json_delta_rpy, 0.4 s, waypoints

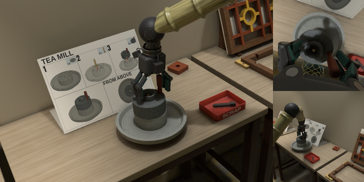R 766 -109 160, 2 8 -100, -20 -98 -8, 100. Camera -40 592 858, 66 -52 -54, -66 -74 -9

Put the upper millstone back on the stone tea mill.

{"arm": {"position": {"x": -0.5, "y": -0.5, "z": 26.0}, "rotation": {"roll": 0.2, "pitch": 0.1, "yaw": 0.0}, "grip": 1.00}}
